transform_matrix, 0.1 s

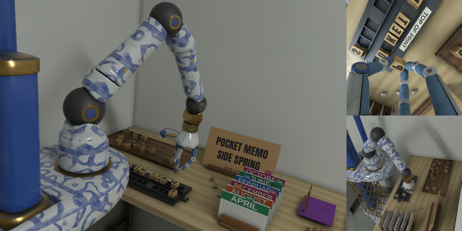R 429 -126 78, -3 12 -99, 100 7 -3, 20, tips 0 -34 146, 9 5 147, -9 5 147. Base. Camera -536 -602 611, 84 46 -30, 51 -86 10
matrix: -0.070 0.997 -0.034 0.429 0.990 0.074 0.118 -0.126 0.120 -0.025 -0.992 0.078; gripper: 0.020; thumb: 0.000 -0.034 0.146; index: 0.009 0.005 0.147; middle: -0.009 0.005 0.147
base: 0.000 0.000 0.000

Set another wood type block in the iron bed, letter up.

matrix: 0.002 0.999 -0.050 0.395 0.990 0.005 0.138 -0.160 0.138 -0.050 -0.989 0.070; gripper: 0.006; thumb: 0.000 -0.027 0.144; index: 0.008 0.000 0.145; middle: -0.008 0.001 0.146
